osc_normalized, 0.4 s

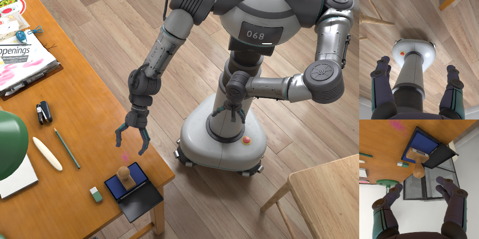R 457 -287 834, 70 -10 -71, 14 99 0, 51, tips 0 -32 96, 8 31 97, -8 31 97. L 223 -31 687, 0 0 -100, 0 -100 0, 83, tips 0 50 96, 8 -49 97, -8 -49 97. Camera 797 -121 1577, -51 -6 -86, -18 98 3

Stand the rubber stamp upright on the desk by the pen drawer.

[0.241, -0.036, -0.244, 0.000, 0.000, 0.000, -0.24, 0.000, 0.000, 0.000, 0.000, 0.000, 0.000, 0.000, 0.000, 0.000, 0.000, 0.000, 0.000, 0.000, 0.000, 0.000, -1.00, 0.000, 0.000, 0.000, 0.000, 0.000, 0.000, 0.000, 0.000, 0.000]
